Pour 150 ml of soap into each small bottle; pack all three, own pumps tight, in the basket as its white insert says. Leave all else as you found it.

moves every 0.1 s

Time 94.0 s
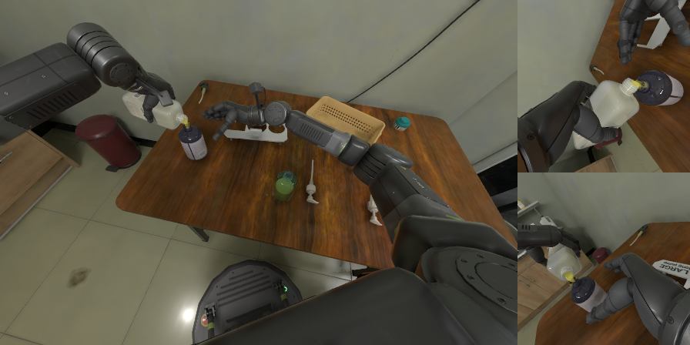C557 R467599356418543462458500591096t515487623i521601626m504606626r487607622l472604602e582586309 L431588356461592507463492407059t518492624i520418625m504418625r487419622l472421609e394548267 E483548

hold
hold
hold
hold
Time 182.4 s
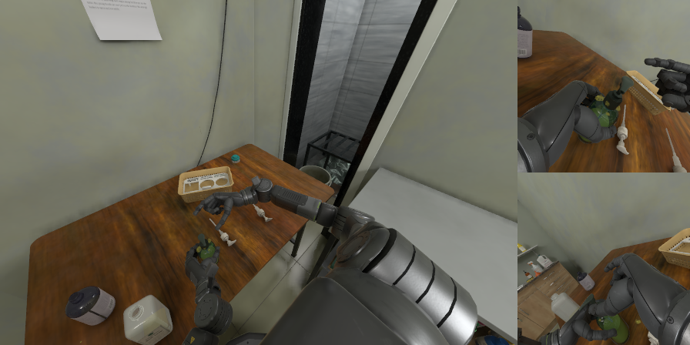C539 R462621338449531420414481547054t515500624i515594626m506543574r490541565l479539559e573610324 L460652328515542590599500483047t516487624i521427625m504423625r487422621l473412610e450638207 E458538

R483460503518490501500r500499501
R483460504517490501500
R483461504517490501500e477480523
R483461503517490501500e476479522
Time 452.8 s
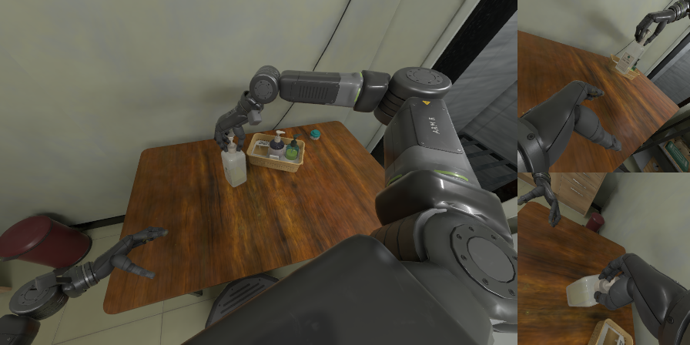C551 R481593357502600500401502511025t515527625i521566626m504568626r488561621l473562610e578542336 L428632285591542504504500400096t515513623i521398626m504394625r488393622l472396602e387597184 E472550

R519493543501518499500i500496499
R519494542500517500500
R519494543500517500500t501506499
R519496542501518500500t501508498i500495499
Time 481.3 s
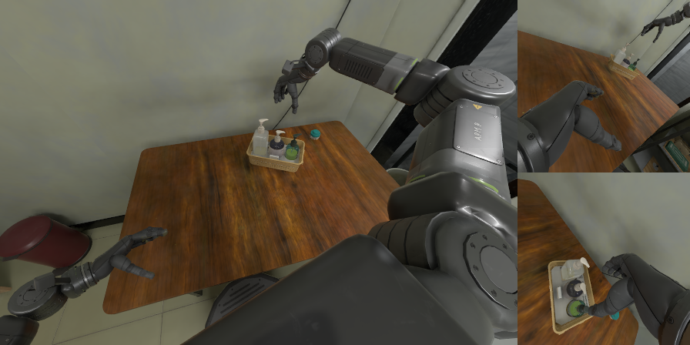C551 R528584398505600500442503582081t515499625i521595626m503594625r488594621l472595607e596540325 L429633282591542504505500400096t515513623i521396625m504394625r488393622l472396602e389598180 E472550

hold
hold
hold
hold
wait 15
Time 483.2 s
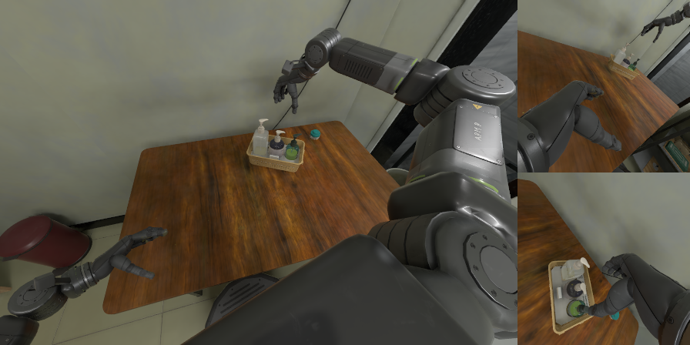C551 R527584398505600500442503582081t515499625i521595626m503594625r488594621l472595607e596540325 L429633282591542504505500400096t515513623i521396625m504394625r488393622l472396602e389598180 E472550

hold
hold
hold
hold
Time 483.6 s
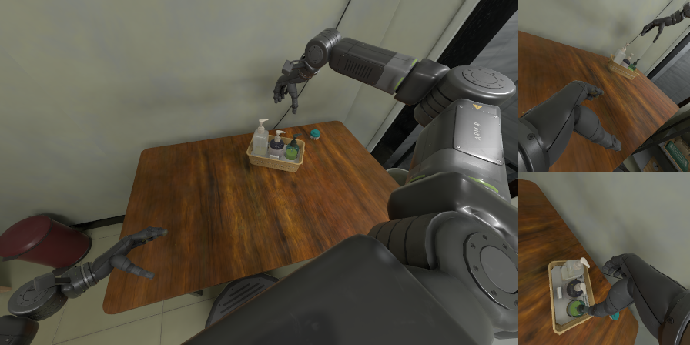C551 R527584398505600500442503582081t515499625i521595626m503594625r488594621l472595607e596540325 L429633282591542504505500400096t515513623i521396625m504394625r488393622l472396602e389598180 E472550

hold
hold
hold
hold
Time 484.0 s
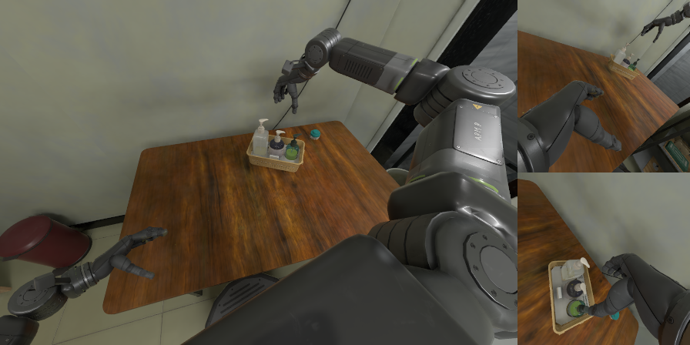C551 R527584398505600500442503582081t515499625i521595626m503594625r488594621l472595607e596540325 L429633282591542504505500400096t515513623i521396625m504394625r488393622l472396602e389598180 E472550

hold
hold
hold
hold
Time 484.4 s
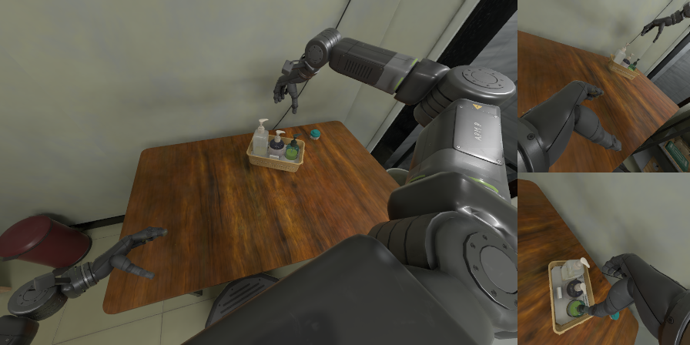C551 R527584398505600500442503582081t515499625i521595626m503594625r488594621l472595607e596540325 L429633282591542504505500400096t515513623i521396625m504394625r488393622l472396602e389598180 E472550

done
